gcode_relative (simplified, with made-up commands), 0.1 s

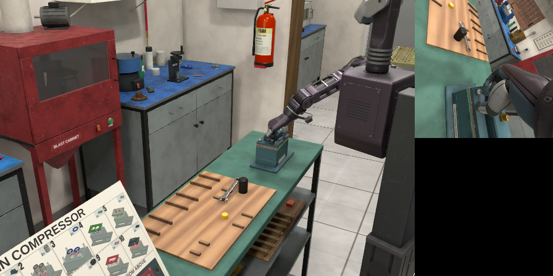R 462 -111 122, 16 -9 -98, 46 89 -1, 10, tips 14 24 91, 14 55 92, 5 37 62, -8 34 55, -18 33 50. Base. Camera -451 1106 775, 67 -63 -39, -68 -73 0

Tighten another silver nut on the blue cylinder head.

G91 G1 X0.7 Y0.5 Z-5.2 A0.2 B-0.1 C-0.3 S9.5
